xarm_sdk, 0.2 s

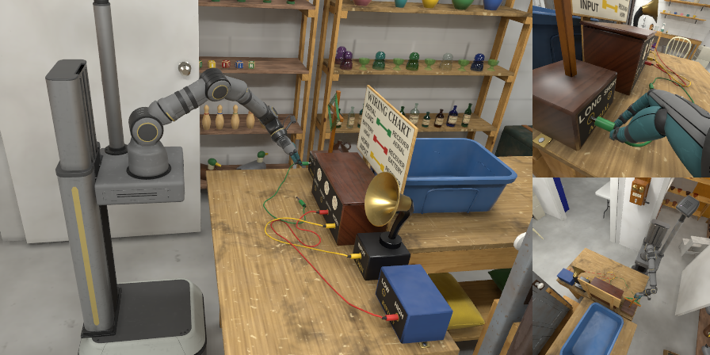R 614 88 49, 56 -1 -83, -2 -100 0, 0, tips 10 34 105, 13 51 106, 6 37 62. Base. Camera 171 -1448 847, 18 86 -48, 98 -17 6
arm.set_servo_cartesian([614.4, 87.7, 49.4, 179.7, -34.4, -0.8])
arm.set_gripper_position(0)
arm.move_thumb(10.2, 34.3, 105.3)
arm.move_index(12.9, 50.6, 106.0)
arm.move_middle(5.6, 36.9, 62.1)
base.move(0.0, 0.0, 0.0)

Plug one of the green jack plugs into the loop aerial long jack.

arm.set_servo_cartesian([626.6, 90.3, 49.5, 179.9, -34.7, -0.5])
arm.move_thumb(13.2, 45.0, 101.7)
arm.move_index(14.9, 37.1, 103.1)
arm.move_middle(5.5, 36.8, 59.5)
base.move(0.2, 0.0, 0.0)
